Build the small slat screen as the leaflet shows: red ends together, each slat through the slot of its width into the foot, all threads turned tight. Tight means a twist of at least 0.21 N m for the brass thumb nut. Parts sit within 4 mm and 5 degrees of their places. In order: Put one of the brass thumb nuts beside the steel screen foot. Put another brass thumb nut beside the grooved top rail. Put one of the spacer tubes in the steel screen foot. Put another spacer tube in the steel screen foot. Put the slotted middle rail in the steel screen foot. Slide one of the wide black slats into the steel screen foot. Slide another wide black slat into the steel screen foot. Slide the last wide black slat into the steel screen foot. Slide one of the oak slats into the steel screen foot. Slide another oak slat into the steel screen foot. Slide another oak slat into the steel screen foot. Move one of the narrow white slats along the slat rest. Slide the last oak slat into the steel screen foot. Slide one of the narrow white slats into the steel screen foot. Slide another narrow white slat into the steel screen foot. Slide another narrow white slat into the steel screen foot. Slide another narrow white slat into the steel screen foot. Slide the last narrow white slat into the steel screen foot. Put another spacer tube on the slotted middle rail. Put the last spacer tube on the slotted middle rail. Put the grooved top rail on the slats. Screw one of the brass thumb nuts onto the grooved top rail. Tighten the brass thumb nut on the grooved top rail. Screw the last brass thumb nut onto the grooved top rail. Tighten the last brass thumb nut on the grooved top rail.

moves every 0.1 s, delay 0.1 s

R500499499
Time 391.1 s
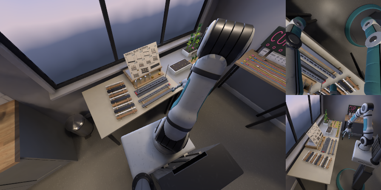C557 R584680377500600500409500459158t500410647i585472647m553573647r447573647l415472647e551541318

R500499499500505500500t500504500i496501500m498497500r502497500l504501500
R500499499500513500500t500507500i493502500m496494500r504494500l507502500
R500500499500526500500t500510500i491503500m494492500r506492500l509503500
R500500499500539500500t500510500i491503500m494492500r506492500l509503500
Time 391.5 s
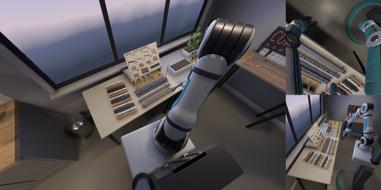C557 R584680377500600500404500473152t500416647i580474647m549568647r451568647l420474647e551541318

R500499499500545500500t500508500i491503500m494492500r506492500l509503500
R499499499500547500500t500506500i490503500m494492500r506492500l510503500
R499499499500548500500t500505500i490504500m494491500r506491500l510504500
R500499500500548500500t500506500i490504500m494491500r506491500l510504500
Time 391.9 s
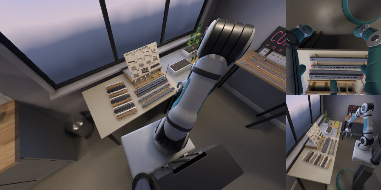C557 R584680377500600500405500532130t500426647i569477647m543559647r457559647l431477647e551541318

R500499500500540500500t500507500i490503500m494491500r506491500l510503500
R500500499500528500500t500507500i489503500m493491500r507491500l511503500
R500500499500516500500t500508500i489503500m493491500r507491500l511503500
Rt500508500i489504500m493491500r507491500l511504500
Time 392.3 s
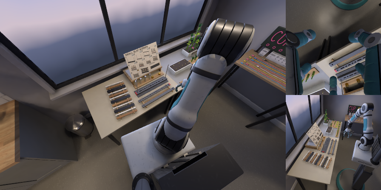C557 R584680377500600500442500582104t500435647i555482647m534547647r466547647l445482647e551541318

Rt500509500i489504500m493491500r507491500l511504500
Rt500508500i489504500m493491500r507491500l511504500
Rt500509500i489503500m493491500r507491500l511503500
Rt500510500i489503500m493490500r507490500l511503500
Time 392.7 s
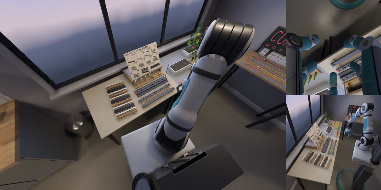C557 R584680377500600500444500583082t500445647i544486647m527537647r473537647l456486647e551541318

R499499499t500511500i489503500m493490500r507490500l511504500
R499498498t500511499i489504499m493490499r507490499l511504499
Rt500511499i489504499m493491499r507491499l511504499
Rt500511500i489504500m493491500r507491500l511504500
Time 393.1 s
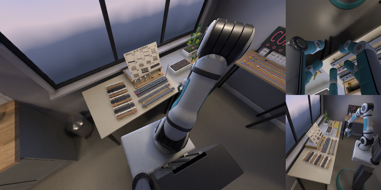C557 R584680377500600500444500583051t500460647i529490647m517524647r483524647l471491647e551541318

Rt500511500i489504500m493491500r507491500l511504500
Rt500511500i489504500m493490500r507490500l511504500
Rt500511500m497495500r503495500l506502500
Rt500511500i494502499m497495499r503495499l506502499
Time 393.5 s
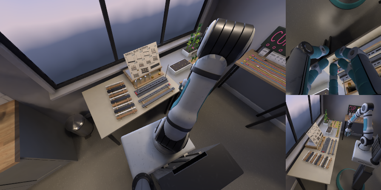C557 R584680377500600500444500583024t500474647i516495647m510514647r490514647l484495647e551541318

Rt500511500i495501499m497496499r503496499l505501499
Rt500506500i499500500m499498500r501498500l502500500
Rt500505497i491503496m494492496r506492496l509503496
Rt500501500i499500500m499499500r501499500l501500500 B502500500
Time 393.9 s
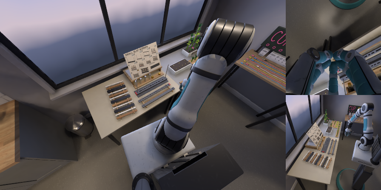C557 R584680377500600500444500583011t500485647i512496646m507510647r493510647l488496647e551541318

Rt500502500 B508498500
Rt500502499i497502498m498497498r502497498l503502498 B518495500
Rt500501500i500501500m500499500r500499500l500501500 B529493500
Rm499499499r501499499l500501500 B538491500
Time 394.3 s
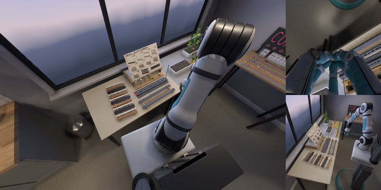C556 R584679377500600500444500583008t500486646i510496646m507509647r493509647l489496646e551540318

Rt500503499i496502498m497496497r503496497l504502498 B543490500
Rt500507496i490503494m494491494r506491494l510503494 B546489500
Rt500509495i488504492m492489492r508489492l512504492 B546489499
Rt500502499i497502498m497497498r503497498l503502498 B543489499
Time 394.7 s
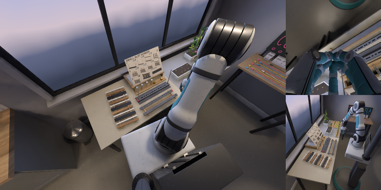C557 R584680377500600500444500583006t500488646i509496646m506508646r494508646l490496646e551541318

B537491500
Rm498497498r502497498 B530493500
B521495500
Ri497501498 B511497500
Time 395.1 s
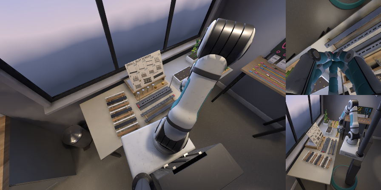C557 R584680376500600500444500583007t500487646i510496646m506509646r494509646l490496646e552540315

Rl503502498
Ri498502498
hold
hold
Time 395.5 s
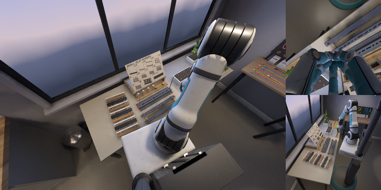C557 R584679376500600500444500583007t500487646i510496646m506509646r494508646l490496646e551540317

hold
Rl502502499
hold
Rl502502498
hold
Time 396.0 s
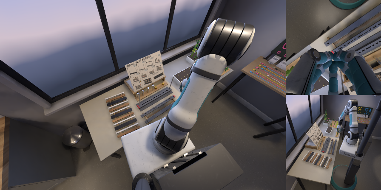C557 R584680377500600500444500583007t500487646i510496645m507509646r494508646l490496646e551541318

hold
R498499503
R494499509
R488500520501500501500
R482500531503500502500
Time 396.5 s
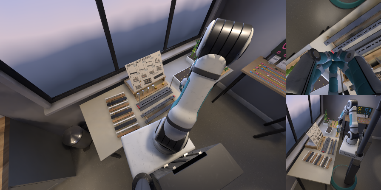C557 R583679379500600500444500583007t500487646i510496645m507509646r494508646l490496645e551541319

R478500539503500502500
R475500542503500502500r503497498
R475500543503500502500
R475500543503500502500
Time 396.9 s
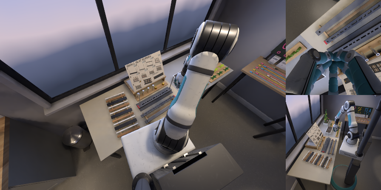C557 R574680395497600503444496583007t500487646i510496645m507509646r494508646l490496645e549545326

R475500543504500502500
R475500542504500502500m497496498
R477503540503500502500i498502499
R480508537503500502500
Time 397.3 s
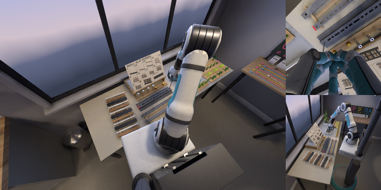C557 R562680415494600508444490582007t500487646i510496645m507509646r494509646l490496645e545551336

R483515532504500502500
R485522527504500502500
R489531522504500502500
R493538517504500502500
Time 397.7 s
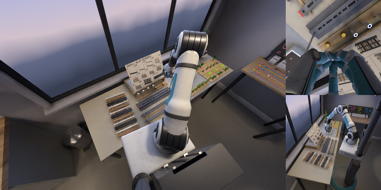C557 R554687430492599512445486582007t500487646i510496646m507509646r494509646l490496645e543560345

R496544513504500502500
R497547511503500502500
R497548510503500502500m496496498
R497548509504500502500l502502499
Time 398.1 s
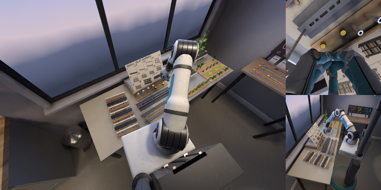C557 R551707437489598516445480581007t500487646i510496646m507509646r494509646l490496645e544574355

R497549509504500502500
R497548510504500502500
R498541508
R499531503502500501500i498502498
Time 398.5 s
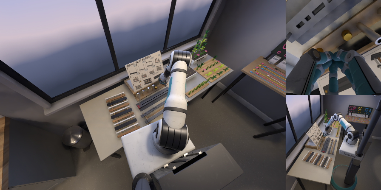C557 R550729442485597521446475580007t500487646i510496646m506508647r493509646l489496646e546592362

R500518500502500501500
Rm497497497r503496498
hold
hold
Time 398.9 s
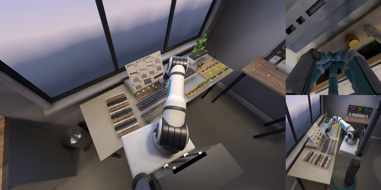C557 R549738444484596522446473580007t500487646i510496645m506508647r493509646l489496646e546601364

R499500499
R499503500
R499507501r502497497
R499512502
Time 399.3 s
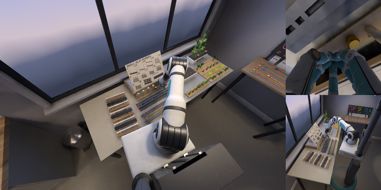C557 R549739444484596523446473580007t500487646i510497645m506509646r493508647l489496646e546601364

R498516503l502502498
R498517502501499500500m498496498
R499514501i499501499
R499510501r503496498
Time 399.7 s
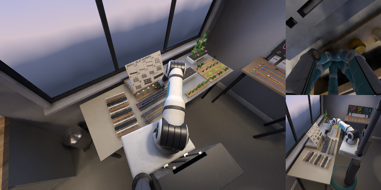C557 R549746445484596523445472579007t500488646i510497645m506509646r493509646l489496645e546608365

R499508500
R499508499t500504498i493503495m494491494r506491494l507503495
Rt500508496i485505491m490485489r510485489l514504491
R498506498t500510495i483505489m488483486r512483487l517505489
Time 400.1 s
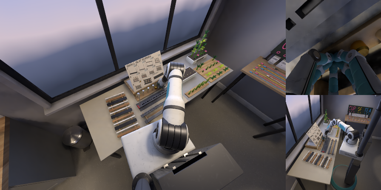C556 R549748447484596523445472579004t500491643i510498644m506508646r494509646l490498644e546611366

R498506497t500509495i482505489m488483486r512483487l518505489
R498505496
R497505495i484505490m489484488r511484488l517505490
R497506494499500500500t500507496i484504490m490485488r510485488l516504490
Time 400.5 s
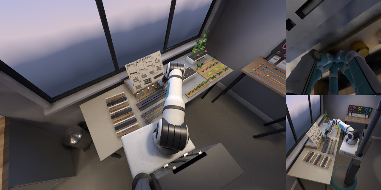C557 R549748446484596524445472579002t500492643i509498644m505508646r495508646l491498644e546611366

R497506493i485504491m490486489r510486489l515504491
R496505491t500506497i486503492m491486489
R495505489m491487490r509487490l514503492
R496506489t500505497
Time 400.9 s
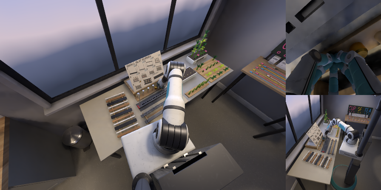C557 R548748445485596523445472579002t500492643i509499644m505508646r495508646l491499644e546610366

R496506489i487503493m492487491r508488491l513503493
R496506488t500504497i488502493m492488491l512502493
R496506488t500504498i489502494r508488492l512502494
R497506489m493488492
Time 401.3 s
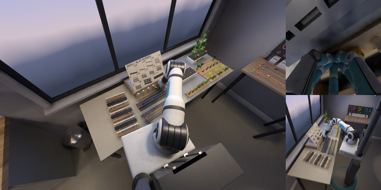C557 R547748442485596524445472579003t500492643i508499644m505509646r494509646l491499644e546608365

R497506489t500504498
R496506488r508488492l511502494
R496505489t500503498i490502494m493489492r507489492l511501494
R497502492i490502495r507489493l510501495
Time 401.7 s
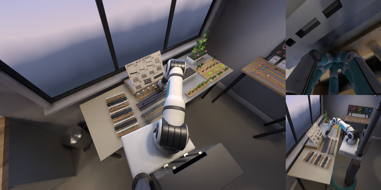C557 R547748440485596524445472579004t500492643i509499644m505509647r494509646l491499645e545606365

R499498496t500502499i491501495m494490493r506490493l509501495
R500491499t500496500i499499498m499497496r501497496l501499498
R500483500t500484502i513495501m508510500r492510500l487495501
R500477498t500480502i523493502m514519501r486519501l477493502
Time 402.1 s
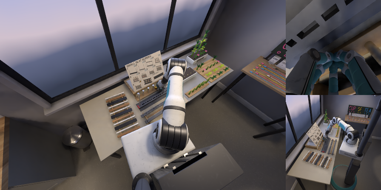C557 R546745439484596523445473579007t500487645i510496645m506509645r493509645l490496645e545604364

R499476496t500480502i522493502m513518502r487518502l478493502
R499480496m509512501
R499487497i506498500l494498500
R499494498
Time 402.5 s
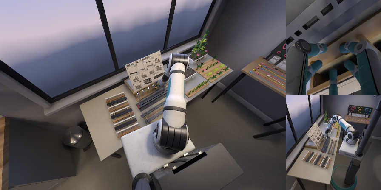C557 R546737438484596523445472579052t500466647i532489647m520527647r480527647l468489647e545595363

R499498499
hold
R500499499
Rt500499500i501500500m501501500r499501500l499500500
R498499498499500500500t500495500i505499500m503504500r497504500l495499500
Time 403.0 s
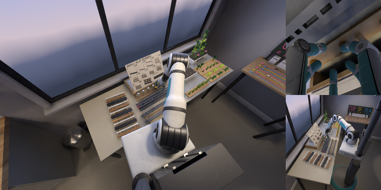C557 R546736438484596523445473579054t500465647i533489647m521528647r479528647l467489647e545594363

R495499497497500499500t500493500i507498500m504506500r496506500l493498500
R491500495494500499500
R488500494492500498500
R489500494493500498500
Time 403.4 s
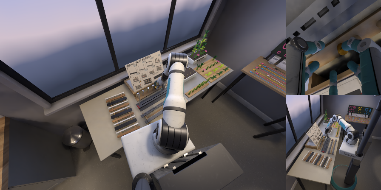C557 R544736437485597518445477580066t500458647i539488647m524533647r476533647l461488647e543595363

R492500495495500499500
R496499497
hold
hold
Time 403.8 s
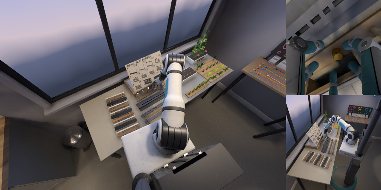C557 R540736435487599510444485582069t500458647i540487647m525534647r475534647l460487647e541596364

hold
R499502500500501499500t500503500i497501500m498497500r502497500l503501500
R498507500t500504499i495501499m497495499r504495499l505501499
R498511501t500502500i499500500m499499500r501498500l501500500
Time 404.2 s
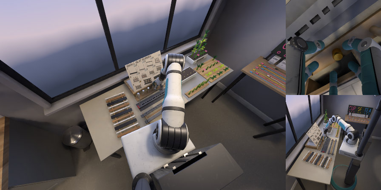C557 R540737435488599510445485582065t500459647i539488647m524533647r476533647l461488647e540596364

R498513502500501500500t500502499i498501499m498498499r502498499l502501499
R497514501t500501500i500500501m500501500r499501500l500500501
R498513500
R499509500m501500500r499501500
